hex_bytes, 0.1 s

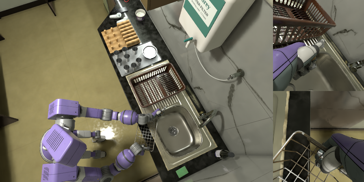R 28 1429 60, 24 76 60, -4 63 -77, 0, tips 16 49 119, 21 63 125, 6 54 126, -13 59 121. L 214 1367 286, 87 40 -31, -19 -30 -93, 0, tips 68 -94 79, 22 -39 60, 5 -38 52, -12 -36 49. Base. Camera 2293, -2 94 35, 100 2 0

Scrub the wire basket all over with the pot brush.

800800800800800800FFF80080080080080080080080080080080080082B83B7EB800800800FFF800800800800800800800800800800800800800800800
